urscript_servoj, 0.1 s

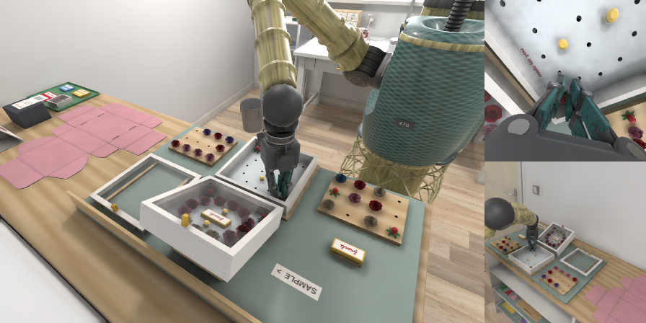R joints 138 29 36 105 -50 -56 -10, 739 -152 52, 5 7 -100, -81 58 0, 12. Torso joints 458. Base. Camera 1130 94 528, -56 -53 -64, -67 74 -4
servoj([2.4135, 0.4997, 0.6266, 1.8261, -0.8783, -0.9835, -0.1674])
rq_move(227)
set_torso([0.458])
set_base([0.000, 0.000, 0.0000])

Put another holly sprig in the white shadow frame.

servoj([2.4150, 0.4982, 0.6255, 1.8265, -0.8763, -0.9827, -0.1611])
rq_move(218)
